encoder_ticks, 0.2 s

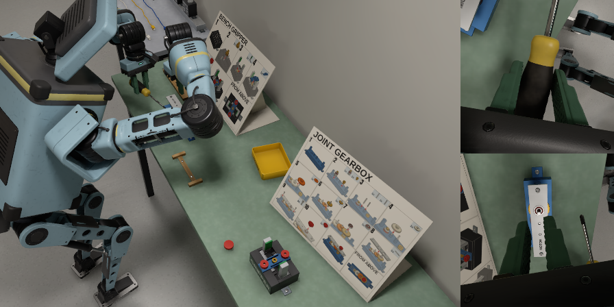R joints 143 45 -88 112 -69 100 163, 445 -198 222, 1 1 -100, -100 8 -1, 16. L joints 123 16 -76 110 -78 93 8, 382 -16 150, -10 -16 -98, -99 -3 11, 32. Torso joints 355. Base. Camera -233 -1180 1184, 45 50 -74, 74 -67 0
3675,2565,1045,3321,1265,3184,3907,16,3442,2233,1178,3303,1159,3106,2141,32,355,0,0,2048

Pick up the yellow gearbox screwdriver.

3664,2560,1076,3323,1261,3173,3786,56,3448,2258,1199,3270,1219,3099,2316,0,355,0,0,2048
